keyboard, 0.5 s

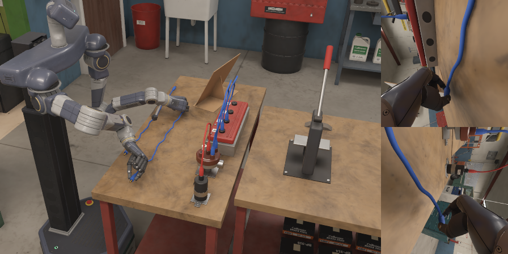R -221 1068 1293, -24 60 -76, 95 0 -30, 4, tips 15 32 124, 16 59 125, 7 45 63, -10 42 56, -22 42 51. L -27 1114 1917, 28 61 75, -94 0 35, 3, tips 15 -34 124, 15 -61 125, 7 -44 69, -10 -41 61, -21 -40 55. Base. Camera 1137, 0 54 84, 100 -1 0

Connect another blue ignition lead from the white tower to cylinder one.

R> x4 L> a1 r26 s4 x3 middle 0 0 -5 ring 0 -1 -3 little -1 0 -2
